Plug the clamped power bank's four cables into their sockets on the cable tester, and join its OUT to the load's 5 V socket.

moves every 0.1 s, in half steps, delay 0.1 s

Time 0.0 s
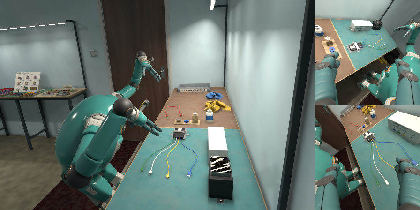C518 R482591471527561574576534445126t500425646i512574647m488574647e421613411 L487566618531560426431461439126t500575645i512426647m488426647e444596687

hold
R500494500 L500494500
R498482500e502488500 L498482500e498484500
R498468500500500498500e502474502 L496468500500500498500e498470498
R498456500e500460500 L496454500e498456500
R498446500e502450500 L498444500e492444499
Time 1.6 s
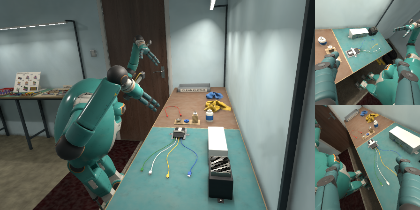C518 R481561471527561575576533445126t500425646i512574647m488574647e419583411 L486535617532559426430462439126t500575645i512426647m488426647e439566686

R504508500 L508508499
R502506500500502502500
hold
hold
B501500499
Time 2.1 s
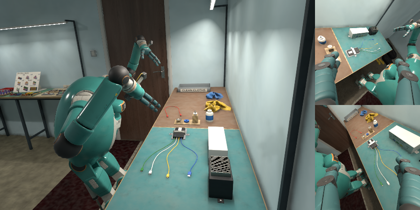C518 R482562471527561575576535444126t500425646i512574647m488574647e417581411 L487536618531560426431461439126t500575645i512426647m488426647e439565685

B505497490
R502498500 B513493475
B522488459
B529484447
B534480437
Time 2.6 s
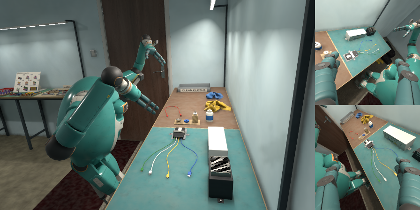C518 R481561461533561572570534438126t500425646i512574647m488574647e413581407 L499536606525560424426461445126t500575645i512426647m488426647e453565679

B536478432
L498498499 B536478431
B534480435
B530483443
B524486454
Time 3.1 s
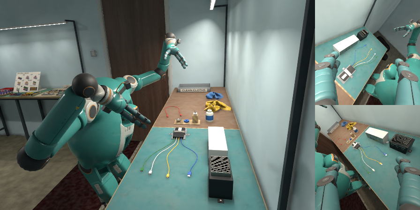C518 R475562430550561561553535422126t500425646i512574647m488574647e396581396 L529536566505560420415461465126t500575645i512426647m488426647e501565650

B517491468
B508496484
hold
hold
hold
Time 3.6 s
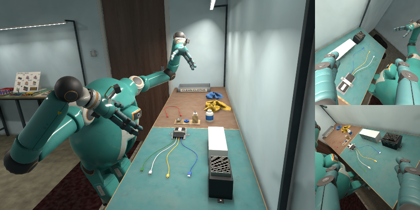C518 R471561421555561557547534418126t500425646i512574647m488574647e388581393 L535536553498560420412461472126t500575645i512426647m488426647e519565634

hold
hold
hold
hold
E501504
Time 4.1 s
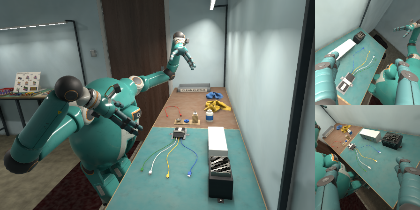C518 R471562421555561557547535418126t500425646i512574647m488574647e388581393 L535536553498560420412461472126t500575645i512426647m488426647e519565634

E508523
E518554
R500500500 L500500500 E530587
E538612
E542621
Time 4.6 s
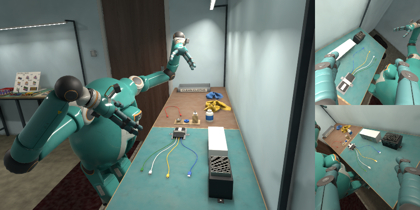C518 R471562421555561557546535418126t500425646i512574647m488574647e388581393 L535536553498560420412461472126t500575645i512426647m488426647e519565634

E539613
E530589
E518554
hold
hold
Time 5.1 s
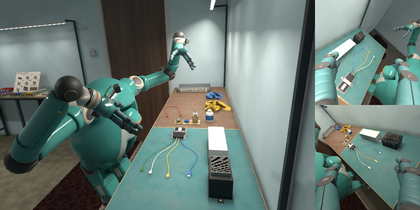C518 R471562421555561557546535418126t500425646i512574647m488574647e388581393 L535536553498560420412461472126t500575645i512426647m488426647e519565634

hold
hold
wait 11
L495506487503492512500t500495500i500505500m500505500
L491514471506482523500t500488500i500512500m500512500
L486520458508476533500t500488500i500512500m500512500
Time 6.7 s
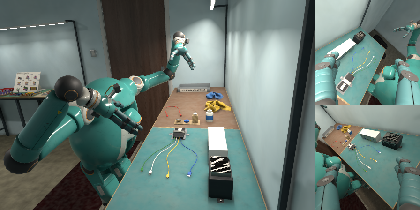C518 R471562421555561557546535418126t500425646i512574647m488574647e388581393 L535537552498561420414458470126t500574646i512427647m488427647e518564634

L484522450510472541500t500490500i500511500m500511500
L483524447511470545500t500493500i500511500m500511500
L482526445511468547500t500495500i500511500m500511500
L482528445511468547500t500495500i500511500m500511500
L482530443511468545500t500494499i500511498m500511498
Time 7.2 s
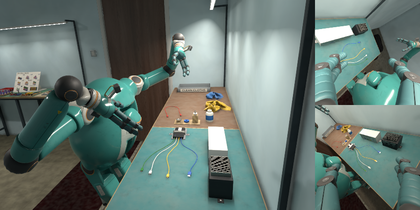C518 R471562421555561557546535418126t500425646i512574647m488574647e388581393 L530543539494567426446436446095t500558646i512446647m488446647e519557633

L481534441513466544500t500492500i500511494m500511494
L481536441515464544500t500492499i500512488m500512488
L479540439514464542500t500491499i500513486m500513486
L479546437516462539500t500491495i500511490m500511490
L478554435520460538500t500491492i500510495m500510495
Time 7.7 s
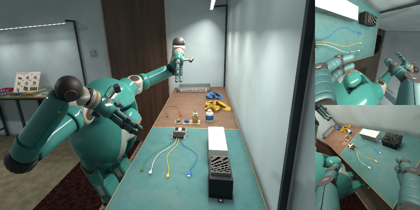C518 R471562421555561557546534418126t500425646i512574647m488574647e388581393 L525553523488573433495432427065t500548645i512466636m488466636e526554623

L477558431521460536500t500490488i500509498m500509498
L477562431523460534500t500489488i500506499m500506499
L477566430524458531500t500490492i500506500m500506500
L476572428526456529500t500493496
L476578426525454525500t500494499i500503500m500503500
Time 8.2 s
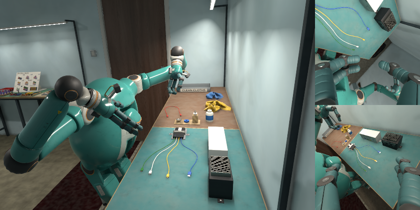C518 R471562421555561557546534418126t500425646i512574647m488574647e388581393 L518570505486582444543454422036t500531630i512477631m488477631e535553605

L475584424522452521500t500495500
L473588424520452516500
L473592424518452508500t500494498i500504498m500504498
L474594426517452504500t500497500i500501500m500501500
L474596428516454500500t500496499i500503499m500503499
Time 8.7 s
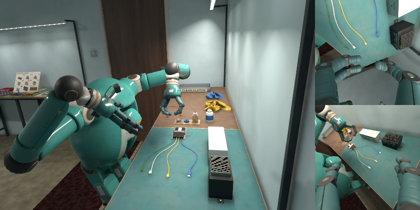C518 R471562421555561557546534418126t500425646i512574647m488574647e388581393 L511593485493591458579479442025t500523629i512481630m488481630e539554579

L475596430518454500500t500492496i500507497m500507497
L476600434518458500500t500499501i500499501m500499501
L480604441521464501500i500497501m500497501
L486608458524472505500
L491606471524482506500
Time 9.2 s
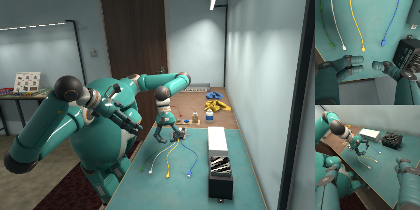C518 R471562421555561557546534418126t500425646i512574647m488574647e388581393 L504624466506597478596488476019t500519629i512482630m488482630e533564544

L496594484525490508500
L499580494523496509500
L500562498516500506500
L500546500512500505500
L500524500
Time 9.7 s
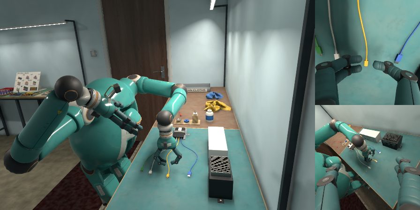C518 R471562421555561557546534418126t500425646i512574647m488574647e388581393 L503644463501600497598498481022t500520630i512481630m488481630e527574535

hold
hold
hold
hold
L499506486500502500500
L495514472500504500500
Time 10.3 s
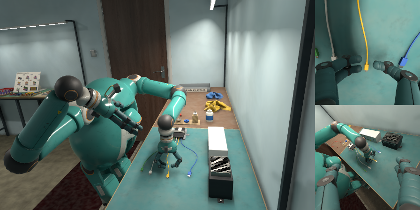C518 R471562421555561557547535418126t500425646i512574647m488574647e388581393 L503648463500600500598500481022t500520630i512481630m488481630e525576533

L492516469500504500500
L494512475
L497506486500502500500
hold
hold
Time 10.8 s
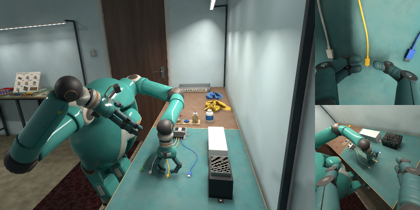C518 R471562421555561557546535418126t500425646i512574647m488574647e388581393 L502651457500600500598500479022t500520630i512481630m488481630e522578528

hold
hold
L500506502
L500514502
L500518502
L500516500500498500500
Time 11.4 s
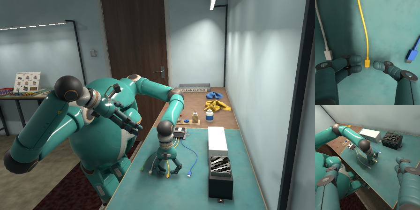C518 R471562421555561557546535418126t500425646i512574647m488574647e388581393 L502653458500600500598500479022t500520630i512481630m488481630e521579528

L500514500
L500512502
L500508502
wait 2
L500504500t500501500
L500506500
hold
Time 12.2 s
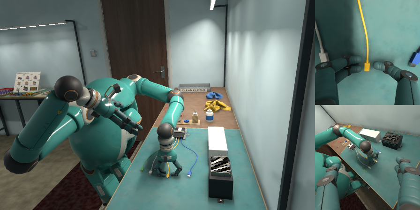C518 R471562421555561557547535418126t500425646i512574647m488574647e388581393 L502655458500600500598500479022t500520629i512481630m488481630e521580528

L500506500t500501501i500499501m500499501
hold
L500508500
hold
Li500499502m500499502
hold
Lt500501502
hold
Lt500495501i500504501m500504501
L500508500
Li500505500m500505500
L500506502t500497500i500505500m500505500
Lt500497500i500505500m500505500
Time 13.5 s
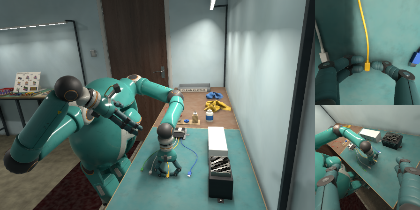C518 R471562421555561557546535418126t500425646i512574647m488574647e388581393 L502655458500600500598500479014t500516629i512485630m488485630e521580528

Li500505500m500505500
L500506500t500497500i500505500m500505500
L500508500t500502500i500505500m500499500
Lt500502500i500504500m500499500
Li500505500
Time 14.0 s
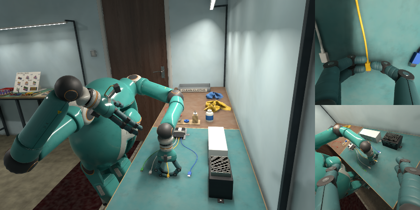C518 R471562421555561557547534418126t500425646i512574647m488574647e388581393 L502655458500600500598500479007t500515629i512491630m488489630e521580528

hold
Li500504501
Li500504501
Li500504501
Li500505501
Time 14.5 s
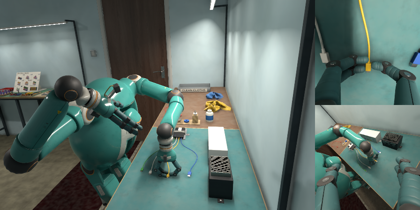C518 R471562421555561557547534418126t500425646i512574647m488574647e388581393 L501655458500600500598500479007t500516629i512495630m488489630e521581528

hold
Lt500495499i500502499m500502499
Lt500488494i500507495m500508496
Lt500482490i500512492m500513493
Lt500482489i500514491m500514492
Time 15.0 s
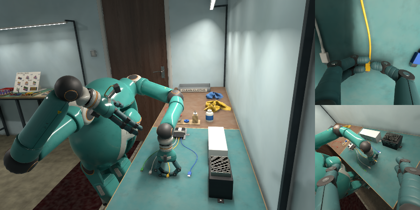C518 R471562421555561557547535418126t500425646i512574647m488574647e388581393 L502655458500600500598500479003t500512628i512496629m488489629e521581528

Lm500515492
hold
hold
L500496500
L500490502
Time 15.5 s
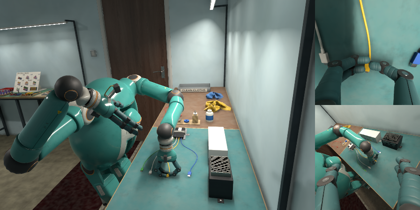C518 R471562421555561557547534418126t500425646i512574647m488574647e388581393 L502655458500600500598500479001t500511627i512497629m488488629e521581528

L500484502i500514491
L500478500t500484490i500515490m500515491
L500470500m500516491
L500470500i500516489
L500482500t500484489m500517490
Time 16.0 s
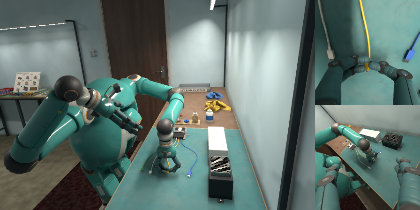C518 R471561421555561557547534418126t500425646i512574647m488574647e388581393 L502649458500600500598500479001t500510628i512496631m488489631e522578529

hold
hold
L510486508499488504500
L519474518498474511500
L529468528498464517500
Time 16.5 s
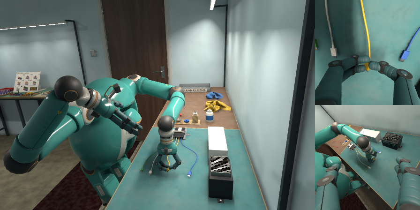C518 R471562421555561557547535418126t500425646i512574647m488574647e388581393 L503646459498600499599502486001t500511628i512497632m488489632e523576530

L535468535495458522500
L541474542493454522500
L544482545491452523500
L546490546489452523500
L549494548487452524500
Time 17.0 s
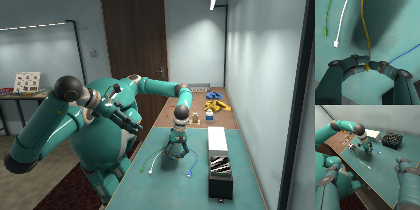C518 R471562421555561557547535418126t500425646i512574647m488574647e388581393 L513639469480597489594522526001t500511628i512497632m488489632e533576547

L549498550487452522500
L547500550487452522500
L547502550487452522500
L547504550487452522500
L549506550484452520500
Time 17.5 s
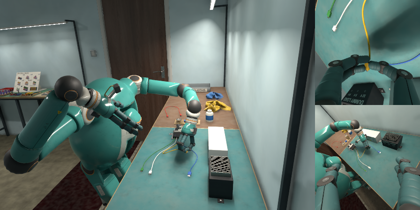C518 R471562421555561557547535419126t500425646i512574647m488574647e388581393 L526638482471589465567545559001t500511628i512497632m488489632e539582574

L549508550484452518500
L547514550483454516500
L546518546483458514500
L543520541484464512500
L537522534485468508500
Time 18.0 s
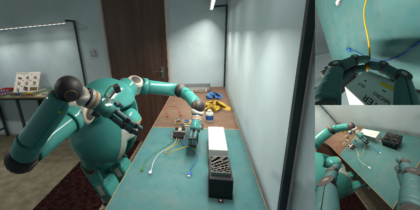C518 R471562421555561557547535418126t500425646i512574647m488574647e388581393 L539641494478578441529563572001t500511628i512497632m488489632e535588599

L527520526489476505500
L519516520492482502500
L513508511496490501500
hold
hold
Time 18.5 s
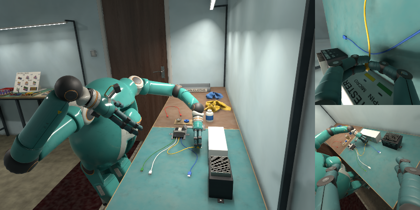C518 R471562421555561557547535418126t500425646i512574647m488574647e388581393 L545645499486572432514569571001t500511628i512497632m488489632e531592610

hold
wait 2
L517500494500502500500
L534498488500504502500
L534498488500504502500
L523500492
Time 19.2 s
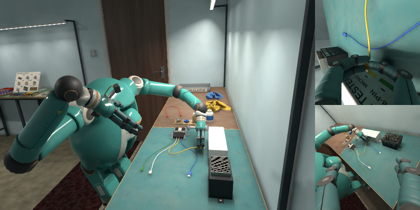C518 R471562421555561557546535418126t500425646i512574647m488574647e388581393 L550645497484572433515569571001t500511628i512497632m488489632e532592606

L512500497
hold
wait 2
L502500500
L508500498
L511500495
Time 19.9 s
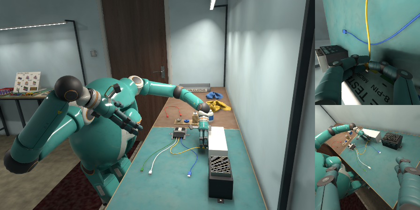C518 R471562421555561557546535418126t500425646i512574647m488574647e388581393 L552645497484572433516569571001t500511628i512497632m488489632e532593605

L515500494
L516498496
L519498495
hold
hold
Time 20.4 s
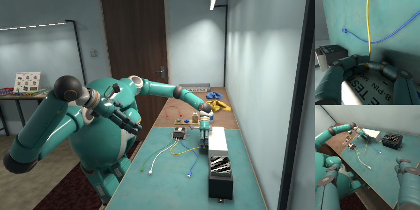C518 R470561421555561557547534418126t500425646i512574647m488574647e388581393 L553645497483573433516569571001t500511628i512497632m488489632e533593603

L517500496
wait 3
L517498496
hold
L520498497496500499500
L518498500492500500500
L520498499490498502500
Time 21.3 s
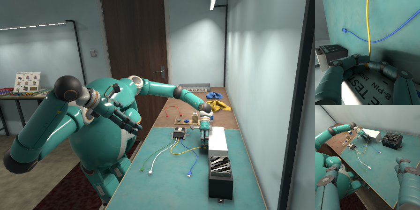C518 R470561421555561557547534418126t500425646i512574647m488574647e388581393 L553645497483571432516570570000t500511628i512497632m488489632e532594604

L524498498490498502500
hold
L524498498
L526498498
hold
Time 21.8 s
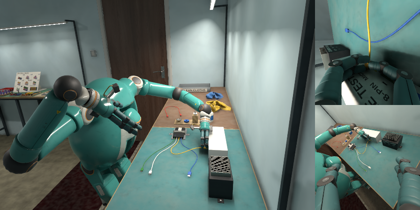C518 R470561421555561557547534418126t500425646i512574647m488574647e388581393 L553645496482568429515573566000t500511628i512497632m488489632e532595605

L524498498
hold
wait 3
L527498500
L531498499
hold
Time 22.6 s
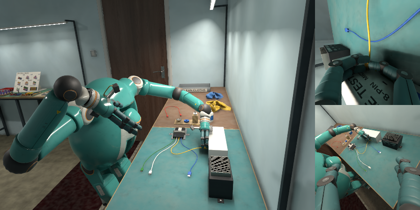C518 R470561421555561557547534418126t500425646i512574647m488574647e388581393 L554645496483568429516573566000t500511628i512497632m488489632e532595605

L533498498
hold
hold
L533496498
hold
hold
L534496498
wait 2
L510500500499500502500
L515498503
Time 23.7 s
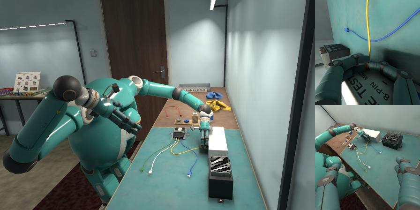C518 R470561421555561557547534418126t500425646i512574647m488574647e388581393 L554645496484568428516573566000t500511628i512497632m488489632e532595605

L511496502499500506500
L505496503
L503496503
hold
hold
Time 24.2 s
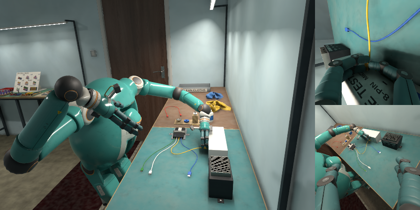C518 R471562421555561557546535418126t500425646i512574647m488574647e388581393 L554645496484568428516574566000t500511628i512497632m488489632e531595606

hold
L501498504
L497498505
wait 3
L500500500500500500500
hold
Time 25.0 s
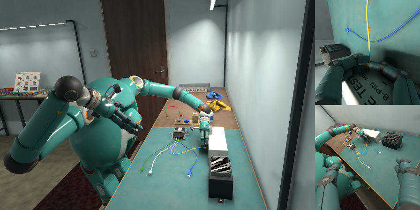C518 R471562421555561557546535418126t500425646i512574647m488574647e388581393 L554645497483568428515574566000t500511628i512497632m488489632e531595606

hold
hold
L499498502t500484489i500515489
L499498504t500492495i500505494m500509494
L499498504499500504500t500504501i500491498m500497498
Lt500509501i500485499m500492499
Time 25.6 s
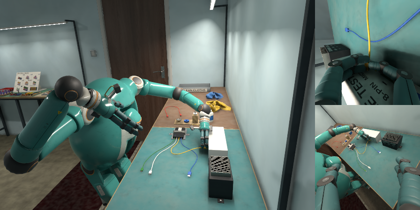C518 R471562421555561557546535418126t500425646i512574647m488574647e388581393 L554645497484568428516574566001t500511629i512495632m488489632e531595606

L499498504t500511502i500485499m500491499
Lt500508501i500490500m500491499
Lt500503500i500496500m500494499
Lm500496499
hold
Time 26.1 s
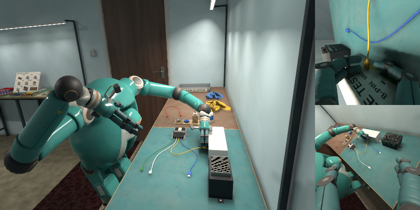C518 R471562421555561557546535418126t500425646i512574647m488574647e388581393 L553645497483567428515574566024t500521629i512480630m488479630e531595606

L500498500m500499500
L500498502m500500501
L501496504
L501488512m500501501
L499472531502500500500m500502501
L494452543509500494500m500502500
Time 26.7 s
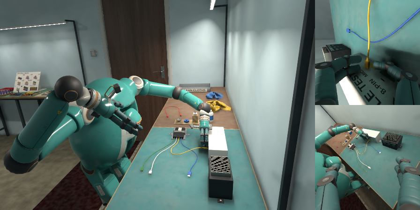C518 R471562421555561557546535418126t500425646i512574647m488574647e388581393 L553642499483567428515574566024t500521629i512480630m488478631e531595607

L479436540521498485500m500502500
L457432525532500478500
L430444500537512473500
L413464480534524471500
L405484465527538475500
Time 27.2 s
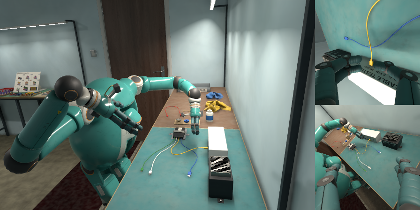C518 R471562421555561557547535418126t500425646i512574647m488574647e388581393 L539627505495586449534549580023t500521629i512480630m488480631e534575609

L401498458520548479500
L400504454516552482500
L400506454515554484500
L400508452513554485500
L400508452513554485500
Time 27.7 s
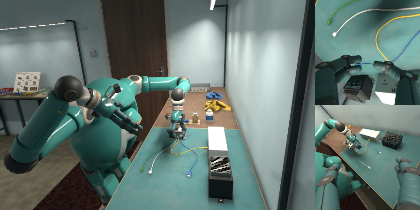C518 R471562421555561557546535418126t500425646i512574647m488574647e388581393 L515628495492593465572530562023t500521629i512480630m488480631e539574591

L400508452515554486500
L400510454515552486500e488484373
L398514455515552484500
L400520454515552484500
L407536457515550486500
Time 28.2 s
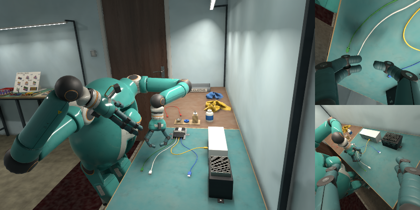C518 R471562421555561557546535418126t500425646i512574647m488574647e388581393 L485632482493598484598509516023t500521629i512480630m488480631e535571551

L421550464516544490500
L442560473517534492500
L460558481513524493500
L472548488509516496500
L482536492506510499500
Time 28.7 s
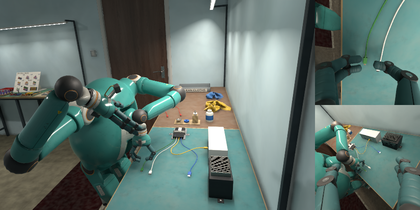C518 R471562421555561557546535418126t500425646i512574647m488574647e388581393 L471646476499600499599501487023t500521629i512480630m488480631e523577530

hold
L498504500500500500500
hold
hold
hold
L502518493500502498500
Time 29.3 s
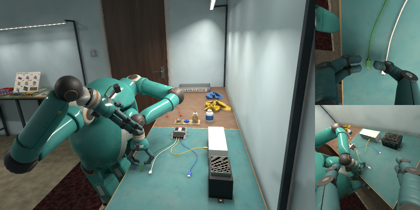C518 R471562421555561557547535418126t500425646i512574647m488574647e388581393 L470648475499600500599501486023t500521629i512480630m488480631e522578529

L504536491500504498500
L502536493
L501526498
hold
hold
